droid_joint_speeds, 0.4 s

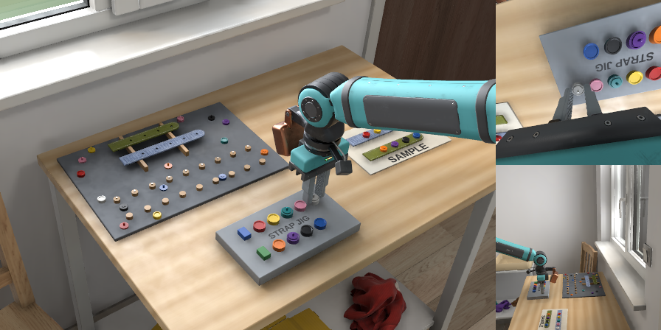R joints 9 -9 124 0 66 8, 523 -77 45, 0 0 -100, 30 95 0, 22. Base. Camera 91 809 923, 43 -64 -64, -81 -59 4

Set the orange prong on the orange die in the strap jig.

[-0.01, -0.01, -0.09, 0.00, 0.11, 0.01, 0.80, 0.000, 0.000, 0.000]
